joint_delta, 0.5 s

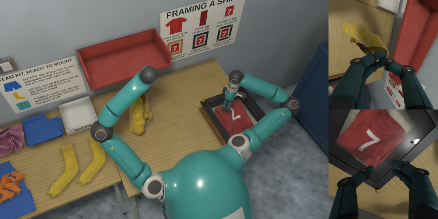R joints 109 110 -50 123 118 -101 -88, 385 -345 160, -1 1 -100, -69 72 1, 39, tips 0 -29 145, 12 27 146, -12 27 147. L joints 166 62 -69 89 -78 113 71, 483 122 443, 54 0 -84, 84 10 54, 0, tips 0 -1 141, 12 -3 144, -12 -3 144. Torso joints 288. Base. Camera -378 395 1491, 53 -25 -81, -41 -91 1

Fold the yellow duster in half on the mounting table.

R500500500500500500500501t500500500i500499500m500500500 L501501498503499499541500t500486491i500513493m500514493
